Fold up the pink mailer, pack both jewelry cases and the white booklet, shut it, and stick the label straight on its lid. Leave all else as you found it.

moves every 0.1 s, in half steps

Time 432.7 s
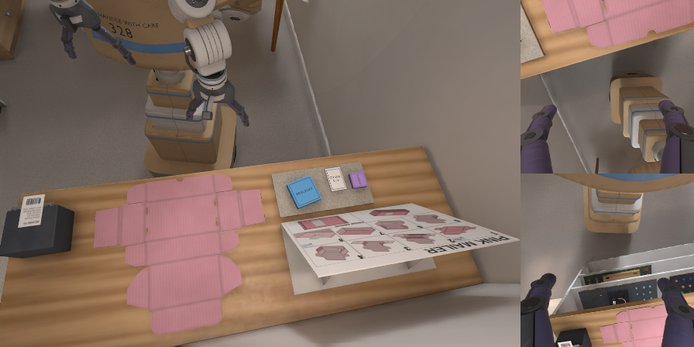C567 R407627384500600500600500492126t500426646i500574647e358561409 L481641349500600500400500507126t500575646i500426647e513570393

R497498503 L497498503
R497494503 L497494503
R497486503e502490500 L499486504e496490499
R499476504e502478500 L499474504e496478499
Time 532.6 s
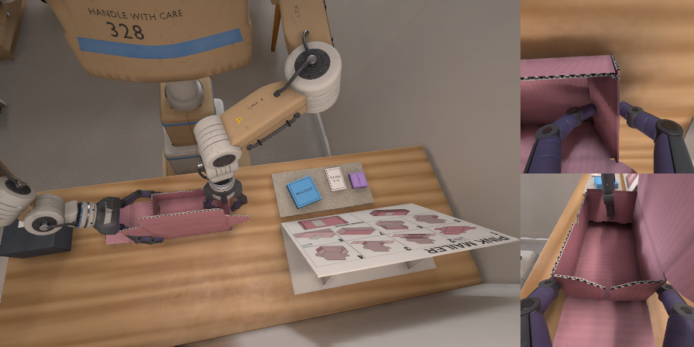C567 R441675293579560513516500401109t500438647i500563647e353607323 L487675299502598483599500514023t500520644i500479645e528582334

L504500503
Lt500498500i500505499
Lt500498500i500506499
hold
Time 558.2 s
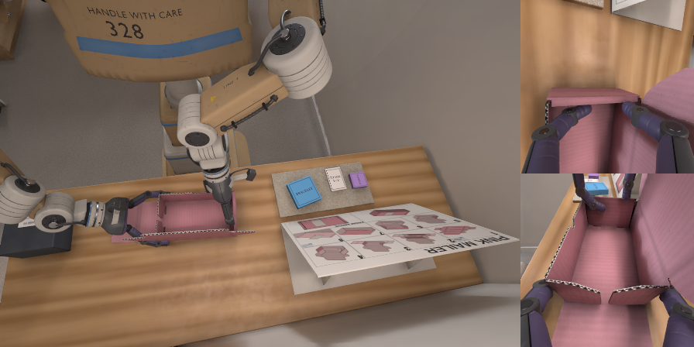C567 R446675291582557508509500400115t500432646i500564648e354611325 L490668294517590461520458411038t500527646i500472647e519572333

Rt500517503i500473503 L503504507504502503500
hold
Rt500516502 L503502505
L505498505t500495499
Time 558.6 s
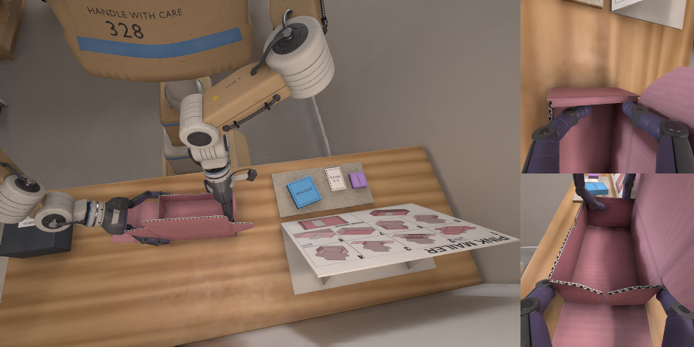C567 R446675291582557508509500400109t500435646i500561648e354611325 L490668294516591461520459411038t500527646i500472647e520571333

R502496502i500477502 L507494505502498500500
L508494503t500496499i500500499
L508494503t500498500
L508496503t500501500
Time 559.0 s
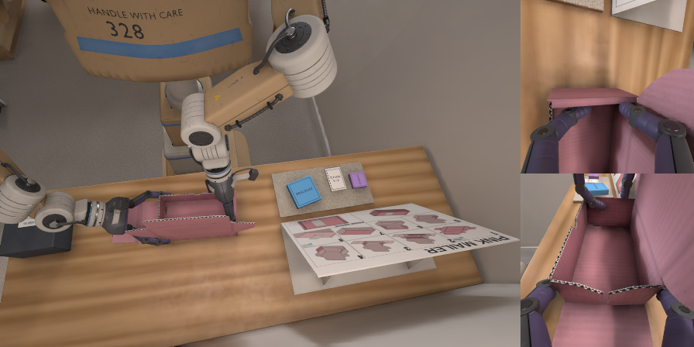C567 R446675292582557508509500400109t500436646i500561648e354611325 L491667294516591462520459411035t500523645i500472646e521571333

L510496503t500503501
L510498503t500505501
hold
hold
hold
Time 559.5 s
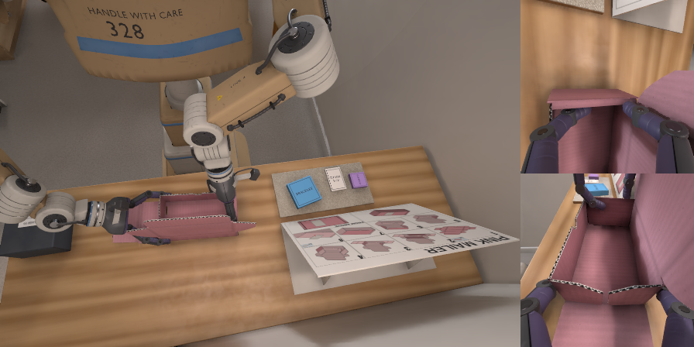C567 R446675292582557508509500400109t500436646i500561648e354611325 L492667294516591462521460411039t500528646i500472646e522571333

L508500501498498500500
L510502502494496501500i500501500
R496498501500502502500 L510504502
L512504502494498499500i500501501
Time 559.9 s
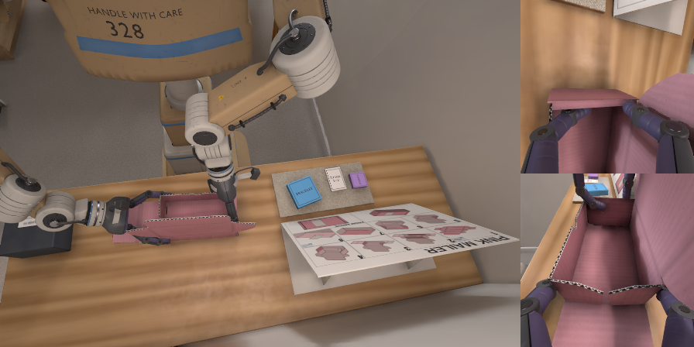C567 R446675292582557507509500400109t500436646i500561648e354611325 L492668294515590460523457412039t500528646i500472646e522571333

hold
L512502502
Rt500514502i500475501 L512502502
R496500501 Li500499501
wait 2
L510498502i500499501
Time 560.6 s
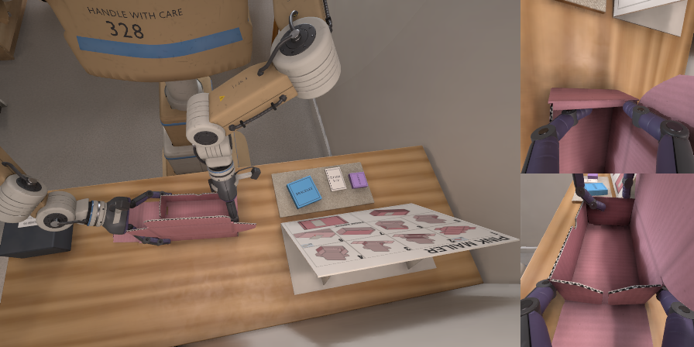C567 R447675292582557507509500400109t500435646i500561648e355611325 L492668294515590459524456413039t500529646i500473646e523572333

L510496502
L510494502i500499501
L510492503498500498500
L510492503496502497500
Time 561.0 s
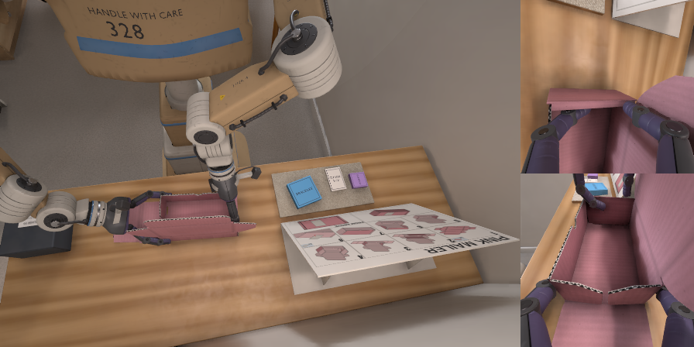C567 R447675292582557507509500400109t500435646i500561648e354611325 L493667294516590458524456414041t500528646i500471648e523571333

hold
L508496503498500498500
Li500502500
Li500502499
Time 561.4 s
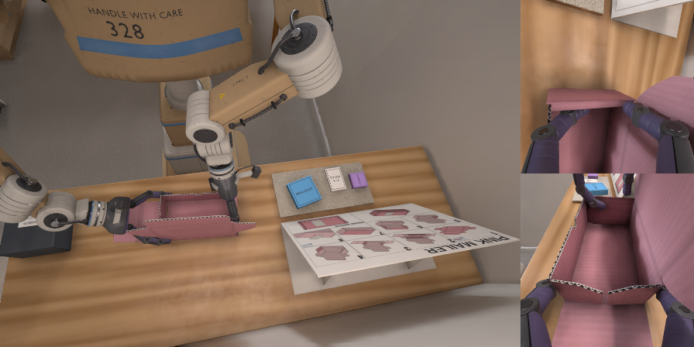C567 R447675292582557507509500400109t500435646i500561648e354611325 L493667294516589457524455414042t500528646i500470648e523571333

Li500503499
hold
L508500503i500503499
L508506503502502498500i500503499
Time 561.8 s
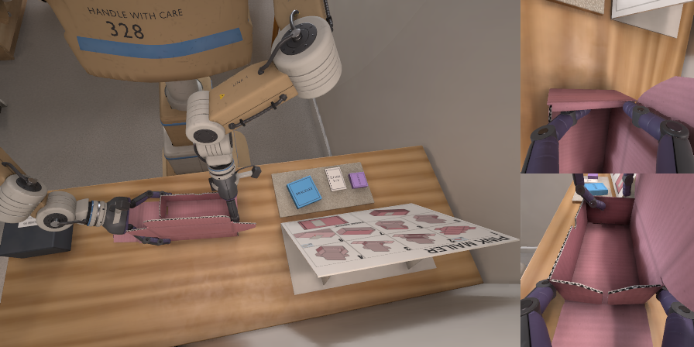C567 R447675292582557507509500400109t500435646i500561648e354611325 L493667294516589458524455414040t500528646i500471647e523571333

L506508501i500503499e494504497
L506506501502500498500i500503499
L506506501502500498500i500502500
L506508503502502498500
